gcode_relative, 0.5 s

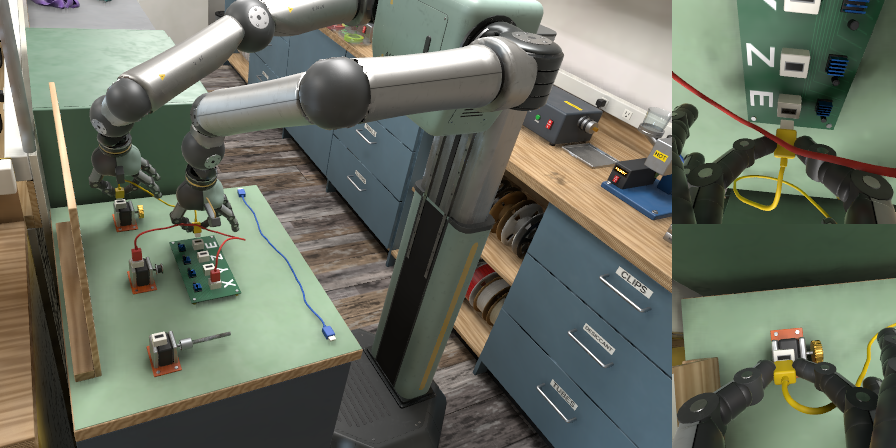R 670 -195 96, -3 -39 -92, -100 2 3, 12, tips 0 -16 144, 23 82 144, 0 14 146, -23 77 145. L 531 -70 64, -4 -30 -95, 100 0 -4, 12, tips 0 17 144, 23 -77 145, 0 -13 145, -23 -77 146. Base. Camera 769 858 755, -44 -70 -56, -89 44 15

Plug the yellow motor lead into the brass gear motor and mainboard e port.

T1 G91 G1 X0.6 Y-3.4 Z-3.0 A0.2 B-0.2 C0.2 S0.0
T2 G91 G1 X0.5 Y9.5 Z-1.7 A-5.9 B-1.0 C0.0 S0.0
T2 M100 (middle) 0.0 -1.7 1.8
